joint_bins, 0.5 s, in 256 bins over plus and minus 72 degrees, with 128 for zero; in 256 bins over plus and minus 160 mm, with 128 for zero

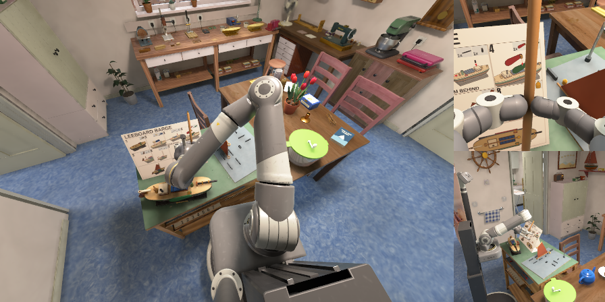R joints 17 62 75 140 96 -129 91, 527 224 251, 88 -12 -45, -15 -99 -2, 3, tips 0 -14 158, 30 95 176, 0 12 161, -30 101 174. Torso joints 831. Camera 11 143 869, 56 -12 -82, -20 -98 0

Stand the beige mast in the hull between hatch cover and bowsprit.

84 111 96 131 156 110 180 0 128 128 128 128 128 128 128 128 128 128 126 128 127
